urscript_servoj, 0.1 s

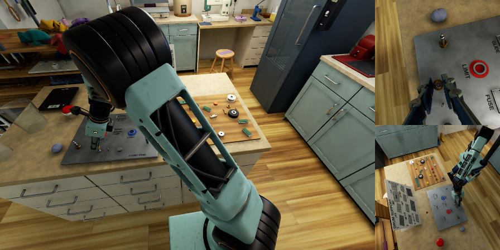R joints -49 35 -11 98 48 38 95, 424 463 67, 1 47 -89, 100 -2 0, 21. Torso joints 337. Base. Camera -2 123 611, 66 -10 -74, -15 -99 0
servoj([-0.8541, 0.6169, -0.2001, 1.7092, 0.8344, 0.6574, 1.6645])
rq_move(216)
set_torso([0.337])
set_base([0.000, 0.000, 0.0000])

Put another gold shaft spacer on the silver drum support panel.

servoj([-0.8480, 0.6230, -0.1932, 1.7148, 0.8422, 0.6474, 1.6517])
rq_move(227)
